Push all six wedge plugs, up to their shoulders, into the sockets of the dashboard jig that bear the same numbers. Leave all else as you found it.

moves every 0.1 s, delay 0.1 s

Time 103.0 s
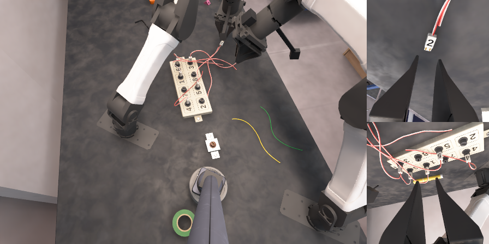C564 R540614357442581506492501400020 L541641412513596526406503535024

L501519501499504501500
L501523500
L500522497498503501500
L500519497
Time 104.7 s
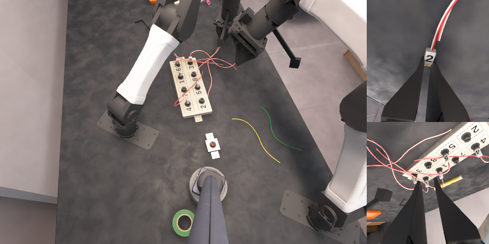C564 R540615355451586513457490410017 L541648413513596525408503538010

R497499495493534496500 L501485499501500498500
R496498497495534497500 L502476494499498495500
R494496497496534498500 L501469488496494493500
R493496499498534500500 L501469477489487489500
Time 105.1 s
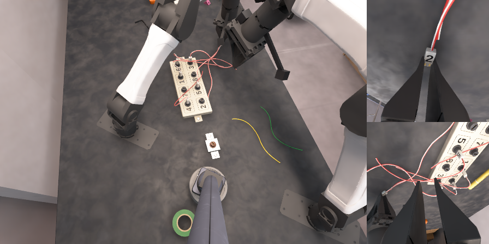C564 R539616353465591523421485440017 L540646411515596523407506537010

R492496500499535501500 L497475467481481487500
R492496502500534502500 L494482460474476488500
R491495504501534503500 L494485456469474489500
R491495505502534504500 L494485458468473491500
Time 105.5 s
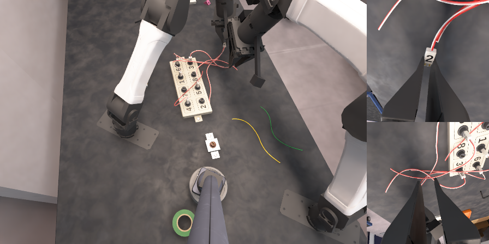C564 R536616354478591534403483483017 L540638398526596502404526507010

R491494506504534505500 L494483460467473493500
R491493507505534506500 L496481464467473495500
R492492509506534507500 L497479467466473496500
R493491511507533508500 L497478471466473498500
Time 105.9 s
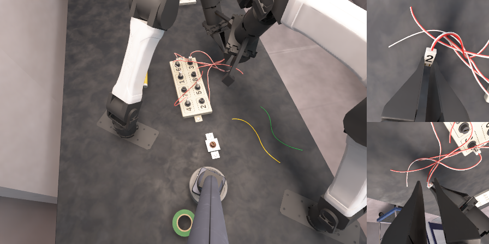C564 R533616356491589544407476528017 L538634383539588471412526460010

R495491512508530508500 L497477476467474499500
R499491515507524507500 L497474480467475499500
R504492518506517505500 L497473484469476499500
R508494520504509503500 L497477488475481500500
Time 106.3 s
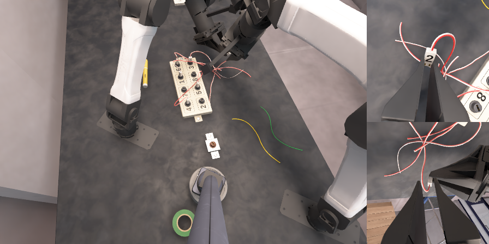C564 R532614361501585552426466557017 L537626374553569451432500427010

R513497525 L497482492483487500500
R514501524 L498488496490493499500
R510505518
R504505511
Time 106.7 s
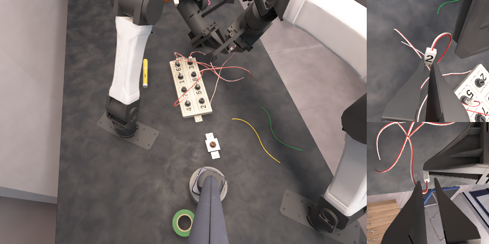C564 R536612368502584555429463560017 L536622372560559446443484419010

R501503507
R500501505501500501500
hold
hold
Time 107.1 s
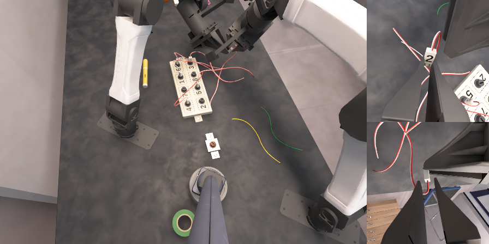C564 R537613370502584554429463560017 L536622372560558446443484419010

hold
R500505503500502500500
R500510504500503500500
R502514506
R504517508499502499500
